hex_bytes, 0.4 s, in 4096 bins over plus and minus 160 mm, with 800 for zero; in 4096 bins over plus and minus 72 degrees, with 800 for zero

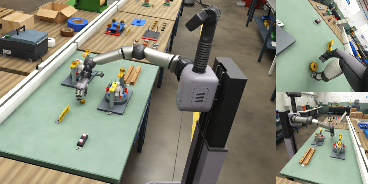R -215 957 1497, 1 100 0, -37 0 -93, 44, tips 13 11 104, 20 67 105, 5 68 105, -8 34 55. Base. Camera 1000, 6 51 86, 99 -11 0

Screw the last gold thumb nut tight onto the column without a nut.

80680483580080080073E800800800800800800800800800800800800800800800
